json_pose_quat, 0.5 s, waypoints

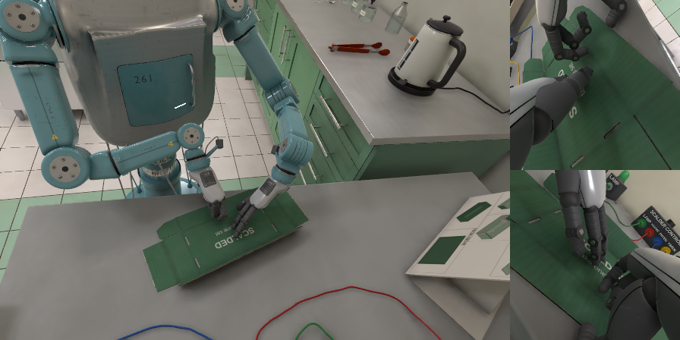R 434 12 -1, 13 -1 -99, 99 -6 13, 27, tips 16 18 106, 16 76 107, 6 44 74. L 517 130 0, 20 14 -97, -6 99 13, 30, tips 56 -104 75, 25 -144 97, 0 -153 102. Base. Camera 824 -227 695, -50 46 -74, 55 82 14
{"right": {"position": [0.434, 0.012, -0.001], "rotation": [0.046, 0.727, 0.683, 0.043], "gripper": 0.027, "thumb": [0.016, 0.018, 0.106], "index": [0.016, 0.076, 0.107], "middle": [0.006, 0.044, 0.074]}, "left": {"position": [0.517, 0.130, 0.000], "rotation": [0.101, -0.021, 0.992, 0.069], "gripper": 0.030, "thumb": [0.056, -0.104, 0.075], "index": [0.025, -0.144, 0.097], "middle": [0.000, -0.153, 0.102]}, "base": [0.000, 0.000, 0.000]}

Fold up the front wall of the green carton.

{"right": {"position": [0.441, 0.011, -0.002], "rotation": [0.046, 0.728, 0.683, 0.043], "index": [0.016, 0.075, 0.107]}, "left": {"position": [0.504, 0.139, -0.022], "rotation": [0.082, -0.003, 0.988, 0.132], "gripper": 0.014, "index": [0.027, -0.141, 0.099], "middle": [0.015, -0.124, 0.123]}}
